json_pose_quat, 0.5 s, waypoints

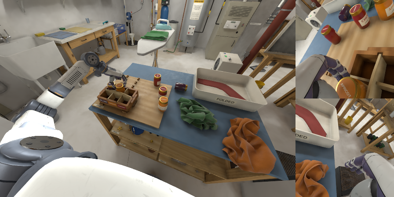R 460 -396 243, 0 0 -100, 88 -47 0, 96, tips 15 -12 123, 21 106 124, 4 106 125, -13 107 122, -28 104 102. L 530 388 114, 0 -1 -100, -71 70 0, 45, tips 15 -15 124, 24 -75 125, 7 -76 126, -10 -43 56, -22 -42 51. Camera 124 29 542, 63 24 -74, 36 -93 0
{"right": {"position": [0.460, -0.396, 0.243], "rotation": [0.001, -0.859, -0.512, 0.000], "gripper": 0.096, "thumb": [0.015, -0.012, 0.123], "index": [0.021, 0.106, 0.124], "middle": [0.004, 0.106, 0.125], "ring": [-0.013, 0.107, 0.122], "little": [-0.028, 0.104, 0.102]}, "left": {"position": [0.530, 0.388, 0.114], "rotation": [0.002, 0.387, -0.922, 0.003], "gripper": 0.045, "thumb": [0.015, -0.015, 0.124], "index": [0.024, -0.075, 0.125], "middle": [0.007, -0.076, 0.126], "ring": [-0.010, -0.043, 0.056], "little": [-0.022, -0.042, 0.051]}}

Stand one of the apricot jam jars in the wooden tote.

{"right": {"position": [0.460, -0.397, 0.243], "rotation": [0.001, -0.858, -0.513, 0.000]}, "left": {"position": [0.530, 0.387, 0.107], "gripper": 0.036, "thumb": [0.015, -0.016, 0.124], "middle": [0.007, -0.075, 0.125], "little": [-0.021, -0.042, 0.051]}}
